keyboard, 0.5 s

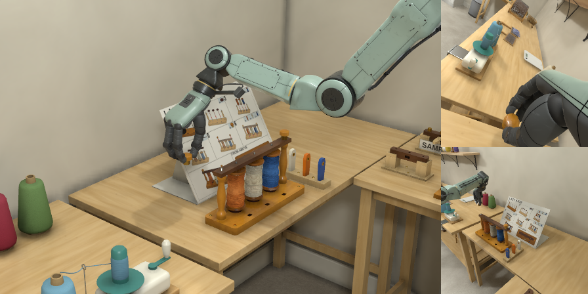R -85 778 1771, -1 100 1, -80 -1 -61, 20, tips 20 35 148, 31 75 150, 8 74 150, -13 52 67. Base. Camera 1013, 0 39 92, 100 -1 0

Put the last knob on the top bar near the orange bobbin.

> d32 r16 w13 q28 x15
